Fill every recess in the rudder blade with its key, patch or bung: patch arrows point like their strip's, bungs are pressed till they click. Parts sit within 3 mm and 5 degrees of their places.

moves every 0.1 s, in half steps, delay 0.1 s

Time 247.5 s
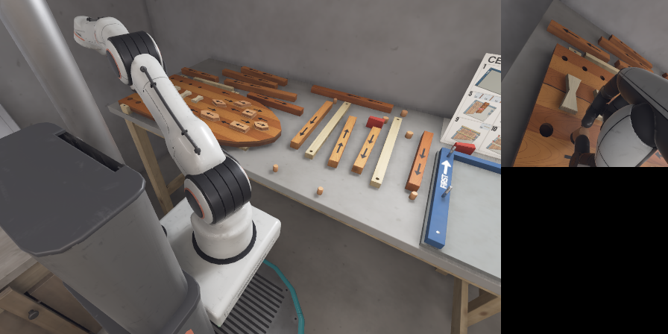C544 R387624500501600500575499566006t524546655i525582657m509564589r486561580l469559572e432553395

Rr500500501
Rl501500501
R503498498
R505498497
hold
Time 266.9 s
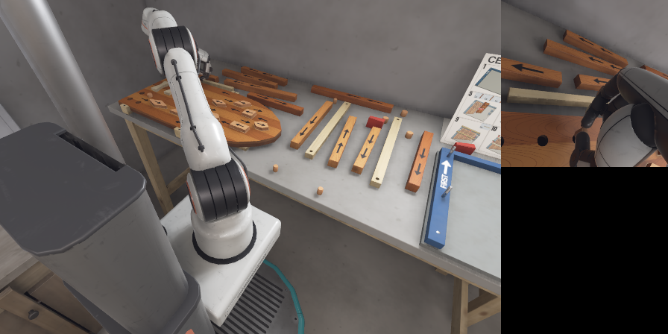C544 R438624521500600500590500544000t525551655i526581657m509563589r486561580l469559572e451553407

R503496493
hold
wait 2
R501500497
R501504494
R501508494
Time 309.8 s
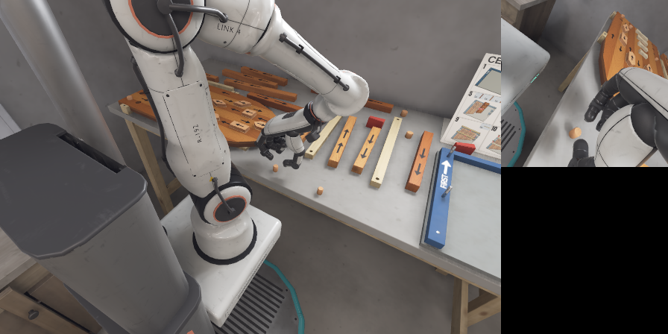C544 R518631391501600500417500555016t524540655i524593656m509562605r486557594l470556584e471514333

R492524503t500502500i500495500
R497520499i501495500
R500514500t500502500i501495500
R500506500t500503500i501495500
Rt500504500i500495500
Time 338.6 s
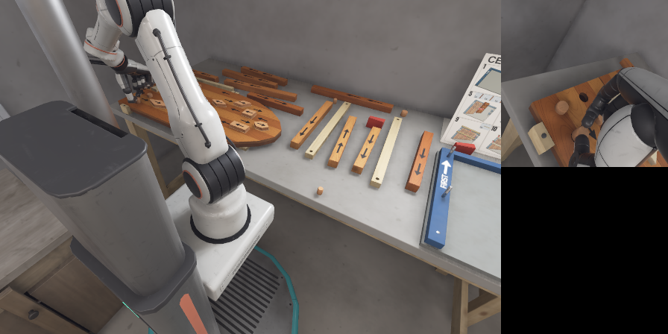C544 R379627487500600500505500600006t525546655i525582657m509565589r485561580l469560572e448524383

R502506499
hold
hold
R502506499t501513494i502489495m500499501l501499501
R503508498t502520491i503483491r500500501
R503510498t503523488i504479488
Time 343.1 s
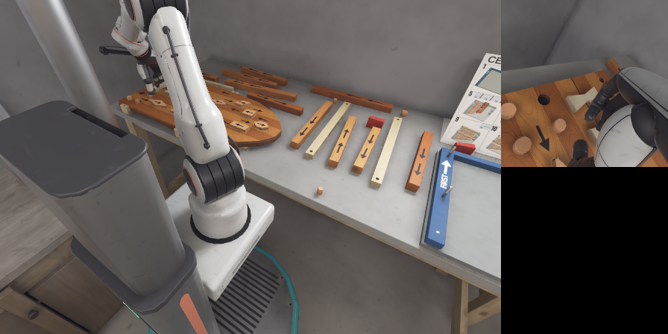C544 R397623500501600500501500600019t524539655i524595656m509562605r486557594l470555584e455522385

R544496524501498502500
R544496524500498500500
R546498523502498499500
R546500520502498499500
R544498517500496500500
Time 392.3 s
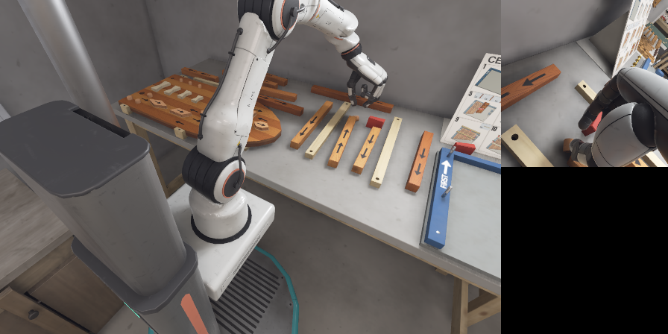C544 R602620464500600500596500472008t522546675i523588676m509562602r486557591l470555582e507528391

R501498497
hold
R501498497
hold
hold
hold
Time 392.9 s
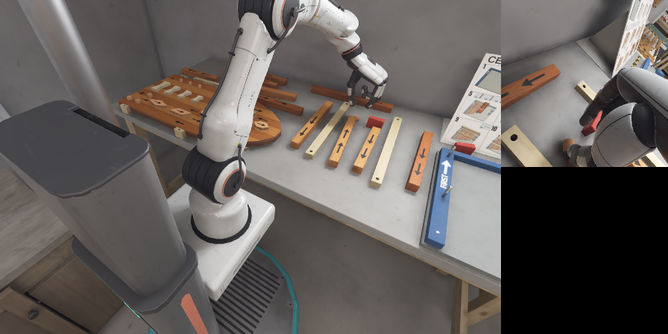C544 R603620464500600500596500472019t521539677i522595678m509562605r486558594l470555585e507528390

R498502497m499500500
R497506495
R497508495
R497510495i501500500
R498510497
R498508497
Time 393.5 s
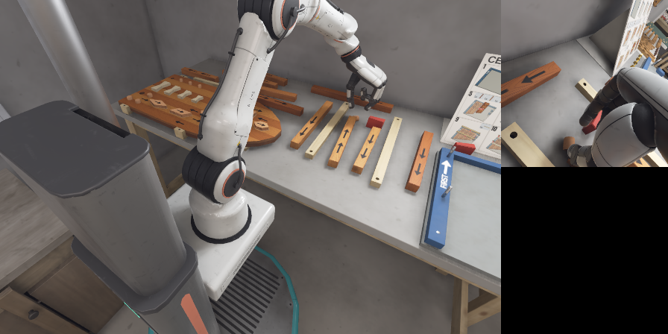C544 R602622464500600500596500472019t521539677i522595678m508562605r486558594l470555585e507527390

R497508495
R498510497
R501510497
R501510497
R499508498
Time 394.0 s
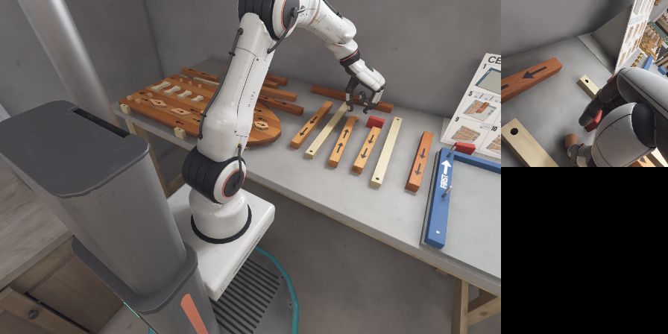C544 R602625463500600500596500472019t521539677i523595678m508562605r486558594l470555585e507528391

R499508498
R499508498m499500500
R499510498
R499510498
R499510498m499500500
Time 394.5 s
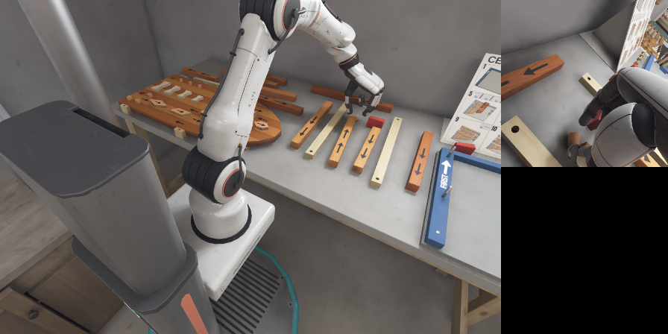C544 R602629463500600500596500472019t521539677i523595678m507562605r486558594l470555585e508528391

R499510498
R499510498i501500500
R499508498m499500500
R499506498i501500500
R499506498m499500500
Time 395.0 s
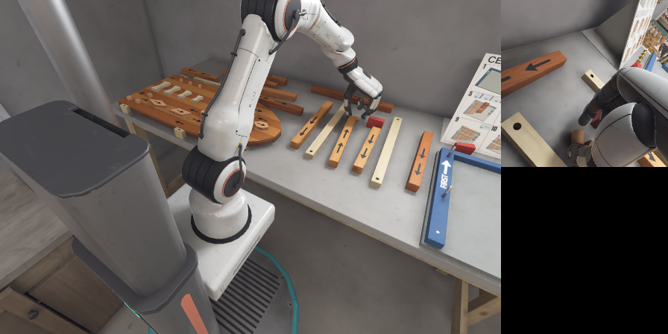C544 R602632463500600500596500472019t521539677i525594678m506562605r486558594l470555585e508529392

R499506498
R499504498m499500500
R499502498
R499502498m499500500
Rm499500500
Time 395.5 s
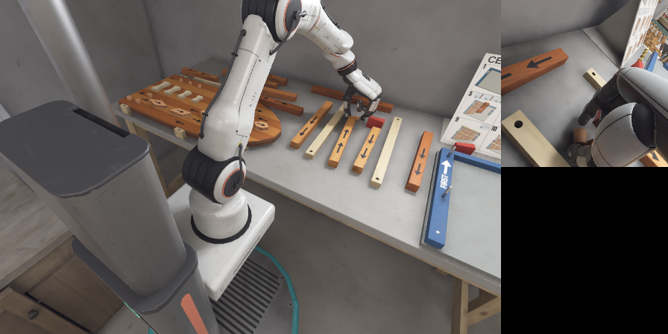C544 R602633463500600500596500472019t521539677i525594678m505562605r486558594l470555585e509529392

hold
Ri500501500m499500500
Ri501500500m498500500
Rt501501500i501501500m499500500
Rt500505500i500498500m499500500
Rt500505500i500498500
Rt500505500m499500500
Rt500504500i500498500
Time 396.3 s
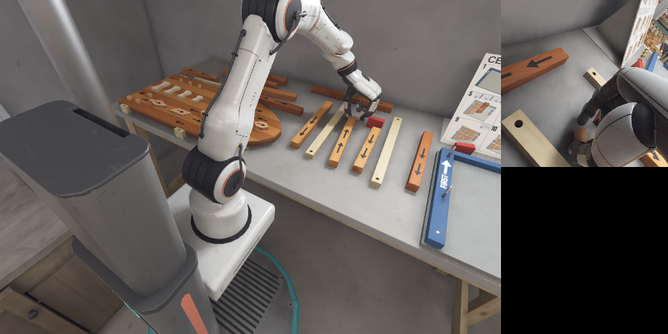C544 R602634463500600500596500472014t521542677i527593678m504562605r486558594l470555585e509529392

Rt500504500m499500501
Rt500504500i500498500m498500501
Rt500504500i501498500
Rt500504500i501498499
Rt500504500m499501500
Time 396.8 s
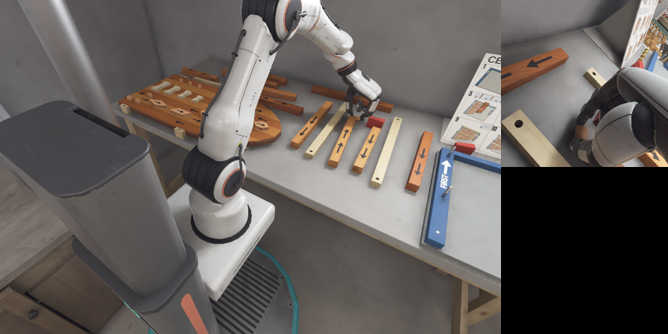C544 R602634463500600500596500472007t521549677i529592679m502561605r486558594l470555585e509529392

Rt500504500i498499500m500501500
Rt500502499i497501500m502500500r500499499
Rt501506497i497496498m503500496r500500496l500501497
Rt501509496i498490496m503499495r500500496l501500496
Rm502500495r500500496l501501496
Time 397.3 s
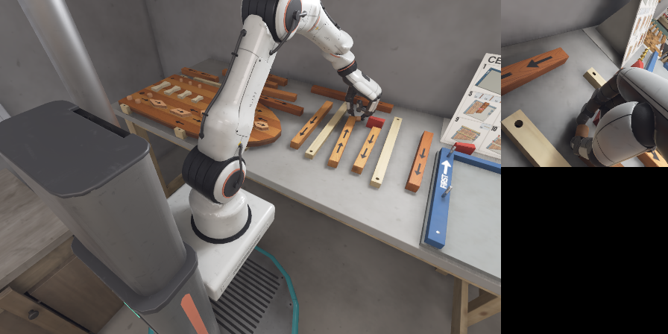C544 R602634463500600500596500472004t521552676i528593678m504561605r486557594l470556585e509529392

Ri499491498m502500495r500500496l501501496
Ri498492498m502500496r500500496
Rm501500496r500501496l500501497
Rt501508498i499491498m501500496r499501496l500501497
Rm501500496r499501496l500501497
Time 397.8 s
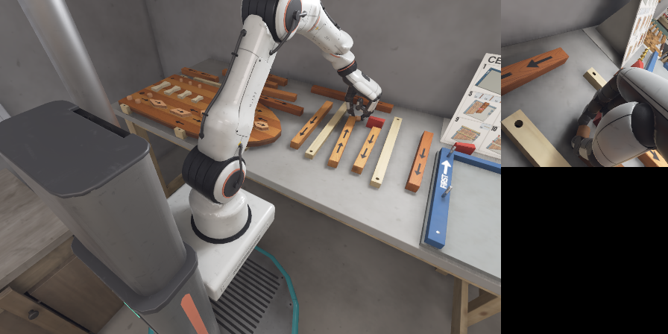C544 R602634463500600500596500472002t521553675i525591677m508561597r486557587l470557578e509529392

R501492497t500508498m501501496r499501496l500501497
R499482498i501491498
R499462498t500509497i500491497m501502498r500502497l500501498
R499442498
R498438494
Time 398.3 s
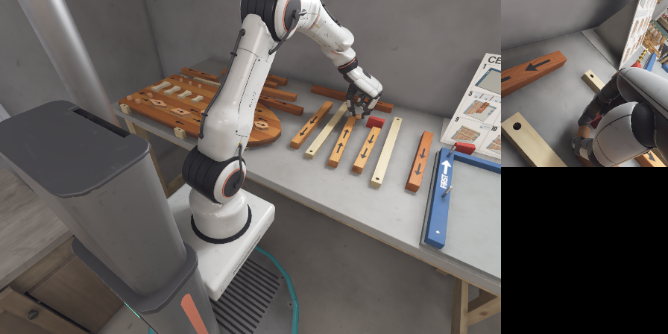C544 R602631463500600500596500472003t520552676i524591678m509562591r486559581l469559574e508528391

R498444489500502500500
R496466472500510500500
R492486448501520502500
R489496424499530503500
R486498409498534501500t500509498i501490498m500500499r499501499
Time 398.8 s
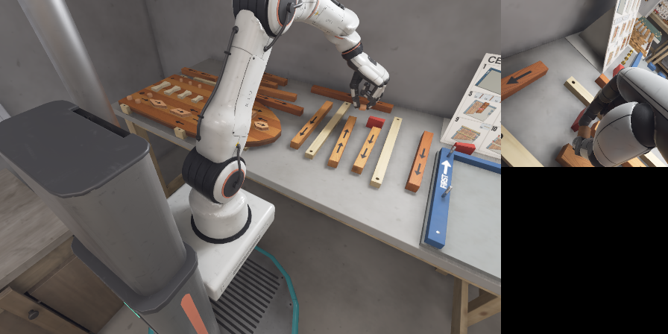C544 R601618459501600500594500467004t519552675i523590677m510564590r486560580l469560573e505525386

R487500402498536501500
R487500402498538501500
R487500402498538501500t500510497
R485500400498538501500
R485500400496538500500
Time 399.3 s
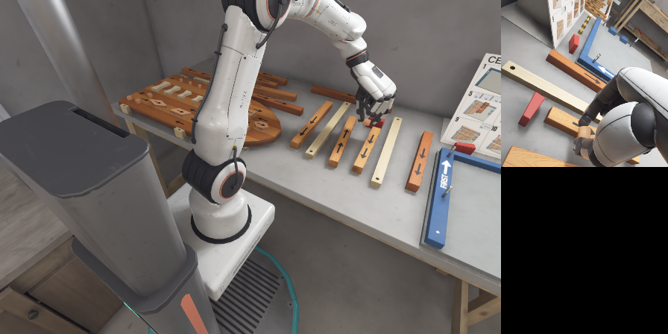C544 R597618432500600502576501435004t517552676i523590677m510564589r485561579l469560573e500520377

R485500400496538500500
R487500402498538501500
R487498402498538501500
R485498400497540502500
R485500400497538502500
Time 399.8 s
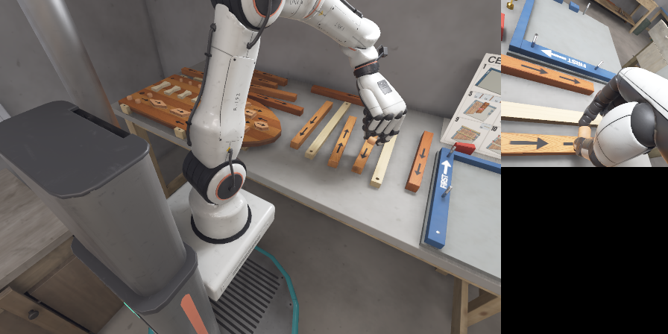C544 R593618405501600502549501413004t517552676i523590677m510564589r485561579l469560573e497517369

R487504402497538502500
R487510402497538502500
R487524402498538501500
R485538403498538501500
R486546416496534500500
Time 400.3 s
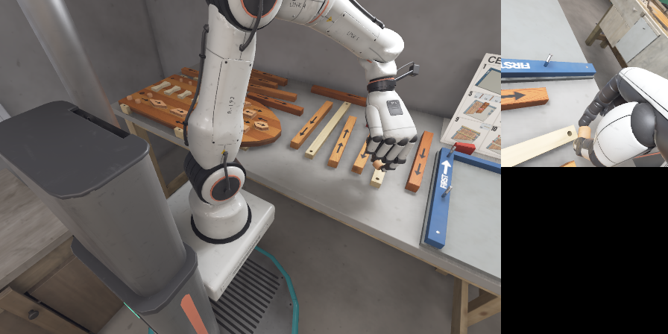C544 R589621378500600502515502401004t517552676i523590677m510564589r485561579l469560573e495516363

R490546433496526500500
R495536458498516501500
R496520479498508501500
R498508494
hold
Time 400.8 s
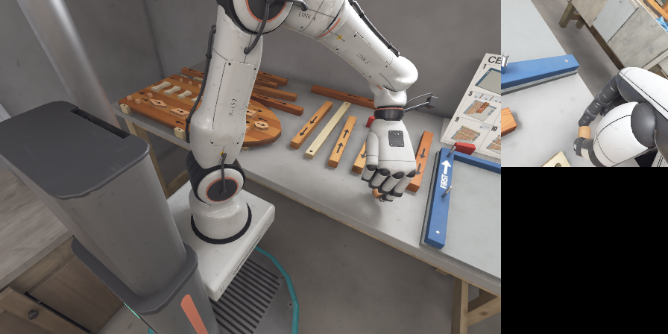C544 R587631363500600501495501400004t517552676i523590677m510564589r485561579l469560573e499517362

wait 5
R498500501
hold
hold
hold
R500500500
R500504500
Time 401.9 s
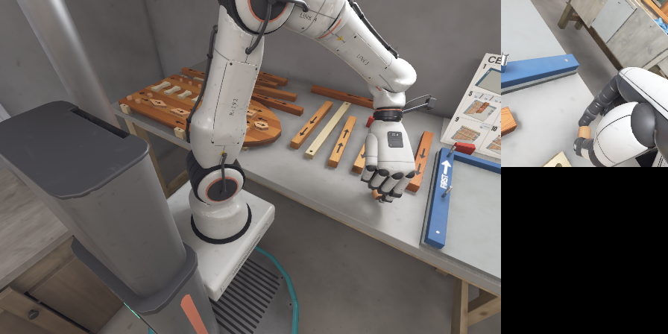C544 R587631363500600500495500400004t517552676i523590677m510564589r485561579l469560573e500517362

hold
R497502499
R499502498
R500502500
R500502500
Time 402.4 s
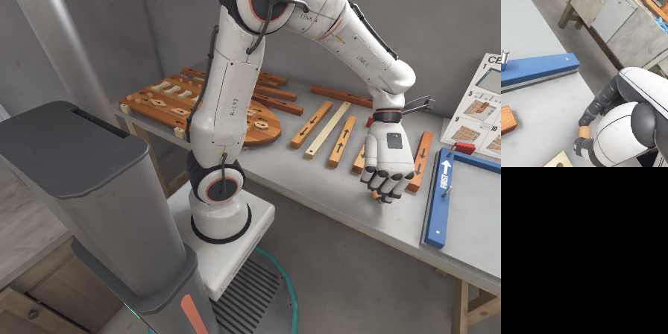C544 R587632363500600500495500400004t517552676i523590677m510564589r485561579l469560573e500517362

R498502501
R497502499
R499502498
R499502498
R500502500
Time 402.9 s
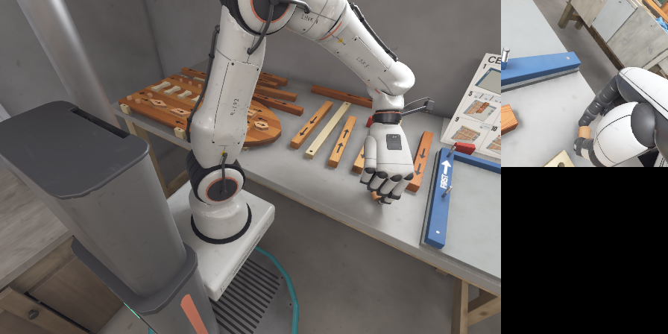C544 R587633363500600500495500400004t517552676i523590677m510564589r485561579l469560573e501517362

R500502500
R500502500
R497504499
R499498498
hold
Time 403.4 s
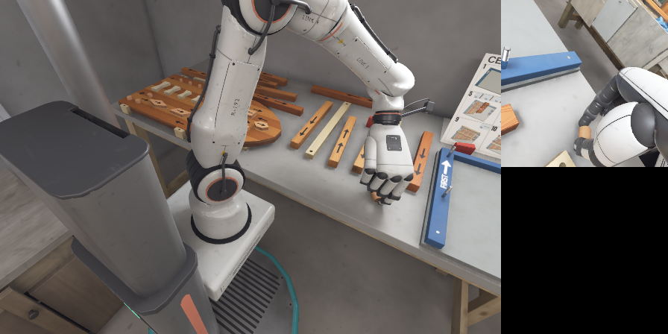C544 R587634363500600500495500400004t517552676i523590677m510564589r485561579l469560573e501517363

R500500500
R498500501
hold
hold
Rt501508498i501492498
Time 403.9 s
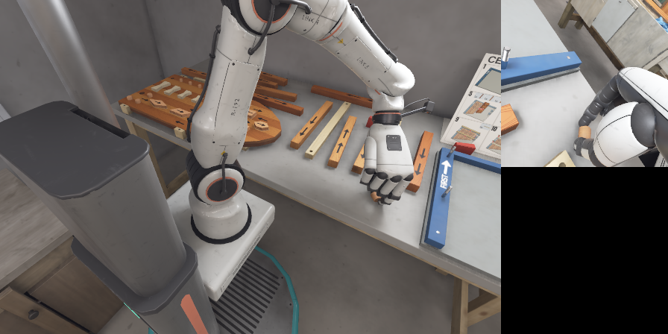C544 R587634363500600500495500400004t516552676i523590677m510564589r485561579l469560573e501517363

Rt500503499i500497499
Rt500499500i500501500
Rt500499500i500501500
Rt500498500i500502500
Rt500498500i500502500
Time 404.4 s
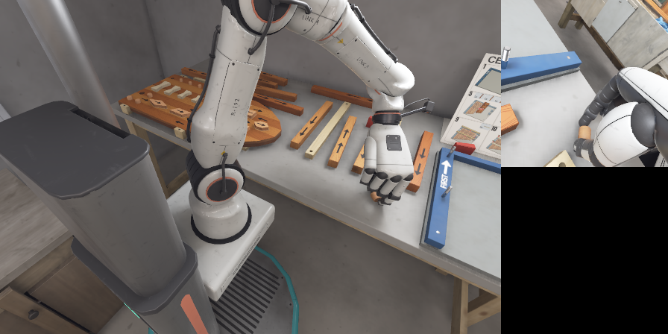C544 R587634363500600500495500400006t516551676i523592677m510564589r485561579l469560573e501517363

Rt501493500i500506500m500499503r500499502l500499502
Rt503490500i499506500m500499508r501496504l500500504
Rt504491501i499505501m499499508r500498508l501498505
Rm499500509r500499506l502497508
Rt502498500i499502500m499500508r500500504
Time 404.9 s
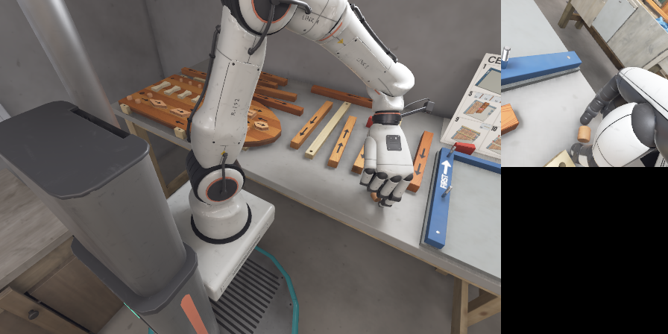C544 R587634363500600500495500400018t519541676i522598678m509562596r486557584l469559576e501517363

Rm500500507r500500503l501498504
Ri499502500m500500503r500500503l500500503
Rm500500502r500500503l500500502
Rr500500503
Ri500499500r500500503
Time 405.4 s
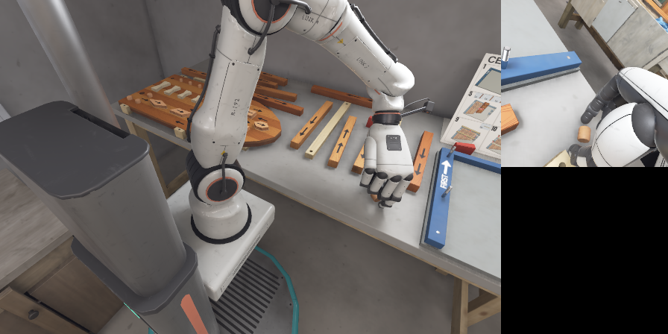C544 R587634363500600500495500400021t521539676i521600678m509562604r486557590l469556584e501517363

Ri500499500
R499494498
R499486498
R500474500i500498500
R498466501i500497500
R497458499i500496500
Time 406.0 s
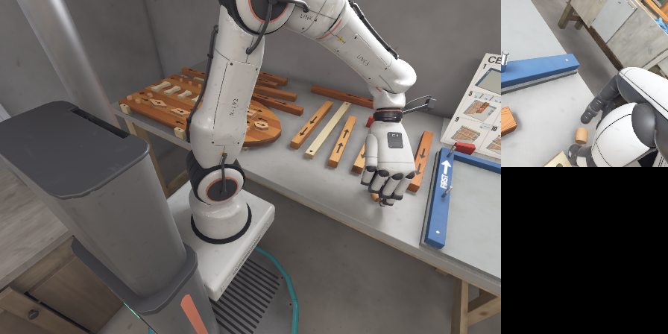C544 R587631363500600500495500400021t521539676i521601678m509561605r486557594l469556584e500517362

R497452499i500495500
R500450500
R500454500
R499464498
R500476500
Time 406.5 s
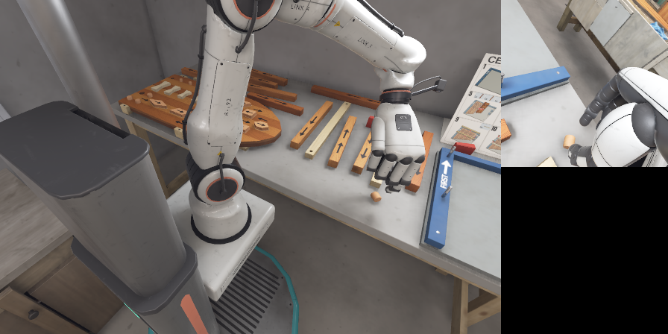C544 R587618363500600500495500400019t521539676i522595678m509561605r486557594l469556584e495515360

R500488500
hold
hold
E502501
E514501
E537500
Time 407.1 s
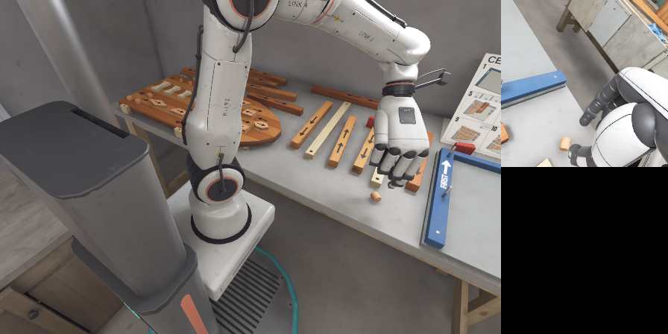C544 R587615363500600500495500400018t521539676i522595678m509562605r486557594l469556584e494515360

E567500
E597500
E623500
E643500
E655500
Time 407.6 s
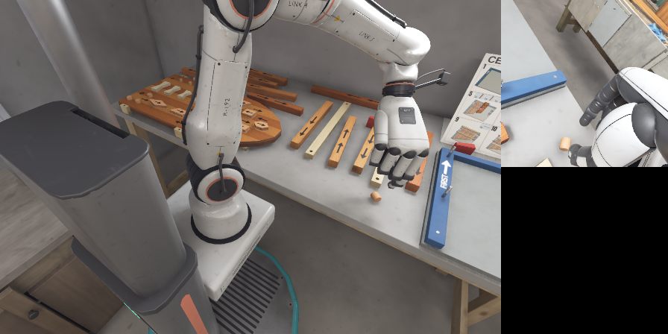C544 R587615363500600500495500400018t521539676i522595678m509562605r486557594l469556584e494515360

R498498500 E660500
E657500
E645500
E625500
E600500
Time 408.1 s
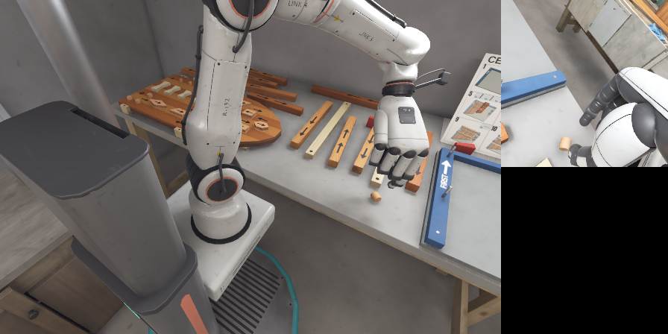C544 R587615363500600500495500400018t521539676i522595678m509562605r486557594l469556584e494515360

E568500
hold
hold
hold
hold
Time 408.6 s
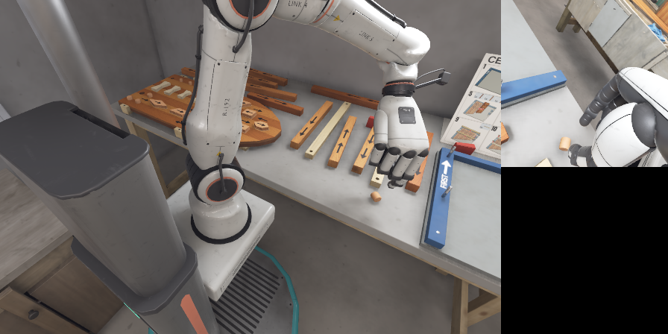C544 R587615363500600500495500400018t521539676i522595678m509562605r486557594l469556584e494515360

hold
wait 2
R501498506500498500500
R503496517500492500500
R503494540500482500500
R506492564500474500500
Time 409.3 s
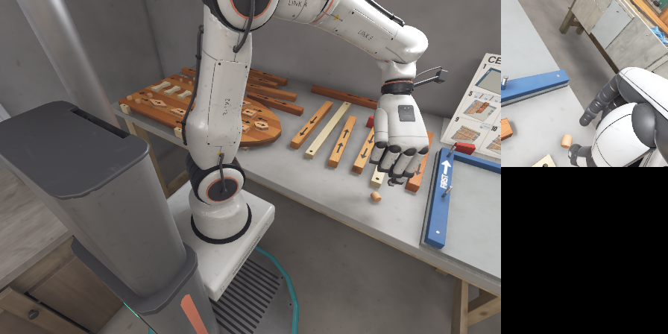C544 R588615366500600500499500400018t521539676i522595678m509562605r486557594l469556584e494515360

R506488580499466498500
R503488587500462500500
R497488588502462499500
R491490587502462499500
R486490585503462501500
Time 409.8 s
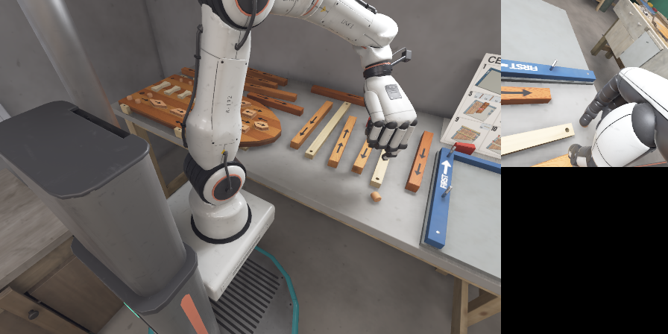C544 R589612386500600499528499404018t521539676i522595678m509562605r486557594l469556584e492515363

R484490582503462501500
R478490581504462500500
R473490576503462498500
R466490572502460499500
R461492567503460501500
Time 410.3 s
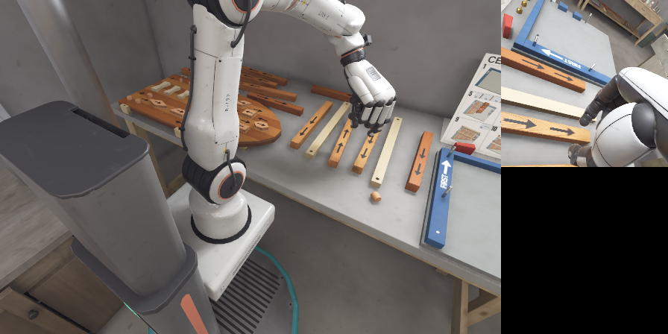C544 R583610411501600499563499423019t521539676i522595678m509562605r486557594l469556584e488515364

R455494564503462501500
R449494563503462501500
R442494567503462501500
R438494567503462501500
R430494570504462502500
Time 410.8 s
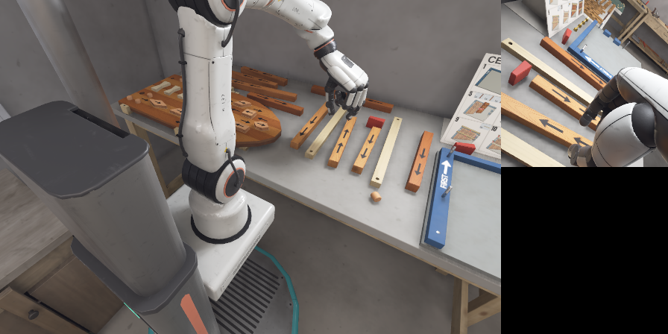C544 R569608430501600499587498451019t521539676i522595678m509562605r486557594l469556584e482514361

R426494572504462502500
R422496572503462501500
R417496572503462501500
R418494570502462503500
R415496569502462503500
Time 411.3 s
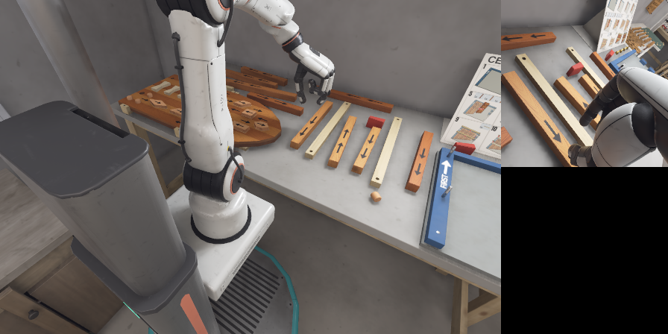C544 R549607450502600499599498485019t521539676i522595678m509562605r486557594l469556584e479513358

R413496568502462503500
R413496566502462503500
R416498562502462503500
R415500557504462502500
R411498550504460502500
